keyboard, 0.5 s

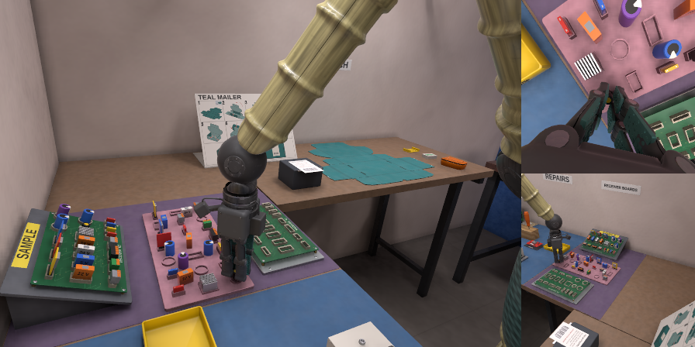R -22 416 533, -1 100 0, 34 0 94, 10. Base. Camera 448, 2 37 93, 100 -6 0

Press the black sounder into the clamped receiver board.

> d6 r18 w42 e6 x10
